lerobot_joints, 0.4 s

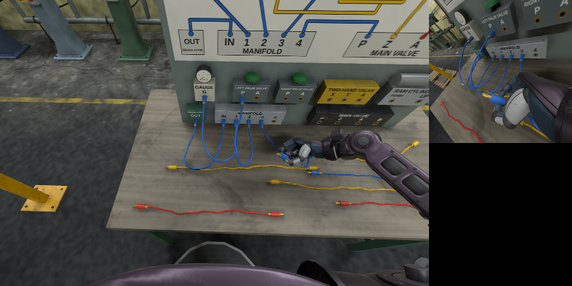R joints 16 64 -31 100 110 -55 22, 404 -193 950, -39 78 -49, 90 22 -38, 5, tips 14 25 91, 16 47 93, 5 38 52, -9 36 47, -18 36 42. Torso joints 737. Base. Head 2 56. Camera 121 -1 1446, 56 2 -83, 3 -100 0
{"j1.pos": 16.4, "j2.pos": 63.7, "j3.pos": -31.1, "j4.pos": 100.2, "j5.pos": 110.4, "j6.pos": -54.9, "j7.pos": 21.7, "grip.pos": 6, "thumb_x.pos": 14.0, "thumb_y.pos": 25.1, "thumb_z.pos": 90.6, "index_x.pos": 15.7, "index_y.pos": 47.0, "index_z.pos": 93.2, "middle_x.pos": 5.0, "middle_y.pos": 38.3, "middle_z.pos": 52.3, "ring_x.pos": -8.9, "ring_y.pos": 35.8, "ring_z.pos": 46.7, "little_x.pos": -18.5, "little_y.pos": 35.7, "little_z.pos": 42.4, "t1.pos": 736.9, "forward.pos": 0.0, "left.pos": 0.0, "turn_left.pos": 0.0, "pan.pos": 1.6, "tilt.pos": 56.0}

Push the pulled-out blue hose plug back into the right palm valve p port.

{"j1.pos": 18.7, "j2.pos": 64.4, "j3.pos": -32.5, "j4.pos": 98.8, "j5.pos": 110.2, "j6.pos": -52.5, "j7.pos": 39.7, "grip.pos": 0, "thumb_x.pos": 15.7, "thumb_y.pos": 37.1, "thumb_z.pos": 85.5, "index_x.pos": 18.3, "index_y.pos": 32.0, "index_z.pos": 83.9, "middle_x.pos": 5.0, "middle_y.pos": 38.3, "middle_z.pos": 52.2, "ring_x.pos": -9.0, "ring_y.pos": 36.0, "ring_z.pos": 46.5, "little_x.pos": -18.0, "little_y.pos": 35.0, "little_z.pos": 43.1, "t1.pos": 737.0, "forward.pos": 0.2, "left.pos": -0.1, "turn_left.pos": 0.0, "pan.pos": 1.6, "tilt.pos": 56.0}
